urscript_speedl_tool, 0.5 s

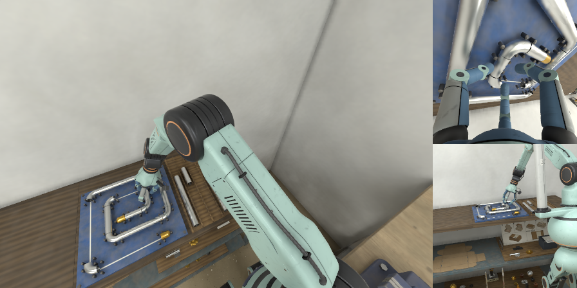R -311 673 369, -38 91 -19, -81 -42 -42, 42, tips 0 -31 147, 25 14 146, -25 14 147. Base. Camera 1528, 0 71 70, 100 0 0

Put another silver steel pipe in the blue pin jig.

speedl(in_tool([-0.020, -0.111, -0.093, 0.32, 0.01, -0.01]), a=5)
rq_move(178)
set_thumb([0.000, 0.000, 0.000])
set_index([0.002, 0.000, 0.000])
set_middle([-0.002, 0.002, 0.000])
set_base([0.000, 0.000, 0.000])
